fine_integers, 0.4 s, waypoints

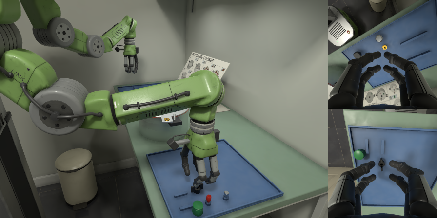R 413 -283 65, 0 1 -100, 7 100 1, 31, tips 18 -24 146, 18 24 146, -18 24 146, -18 -24 146. L 476 507 188, 0 -1 -100, 60 80 0, 5, tips 19 10 147, 18 -11 147, -18 -11 147, -18 11 146. Base. Camera 141 -639 465, 39 82 -41, 90 -43 -1
41279,-28318,6536,-1026,-31366,-85,3108,1834,-2351,14646,1842,2357,14649,-1842,2412,14625,-1842,-2401,14604,47572,50690,18843,9856,29794,-92,474,1859,1017,14686,1842,-1057,14654,-1842,-1051,14668,-1842,1060,14647,0,0,0

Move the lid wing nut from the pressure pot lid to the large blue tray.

41143,-28473,6026,-1066,-31389,-45,3048,1833,-2356,14645,1842,2363,14644,-1842,2449,14605,-1842,-2361,14584,47567,50739,18833,9749,29907,-21,466,1858,1013,14689,1842,-1093,14690,-1842,-1079,14705,-1842,996,14687,8,51,3
